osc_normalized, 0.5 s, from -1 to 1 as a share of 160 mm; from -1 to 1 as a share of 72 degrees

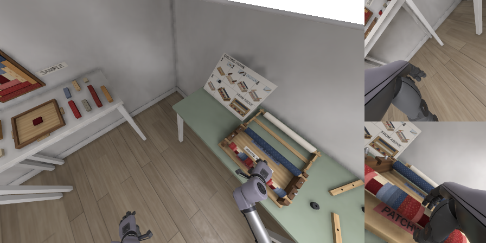R 259 -430 866, 16 -26 -95, 48 -82 30, 54, tips 15 12 124, 24 81 126, 5 81 126, -11 40 63, -27 38 57. L 84 265 753, -25 5 -97, -87 -45 20, 96, tips 15 12 123, 26 -105 124, 5 -106 125, -16 -106 122, -40 -102 103. Base. Camera 224 -10 1597, 47 -7 -88, -16 -99 0

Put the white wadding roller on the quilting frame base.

[0.011, -0.019, 0.221, 0.000, 0.000, 0.000, -0.13, 0.000, 0.000, 0.000, 0.000, 0.000, 0.000, 0.000, 0.000, 0.000, 0.002, -0.004, 0.009, -0.003, 0.001, 0.008, 0.000, 0.000, 0.000, 0.000, 0.000, 0.000, -1.00, 0.000, 0.000, 0.000, 0.000, 0.000, 0.000, 0.000, 0.000, 0.000, 0.000, 0.000, 0.000, 0.000, 0.000, 0.000, 0.000, 0.000, 0.000]
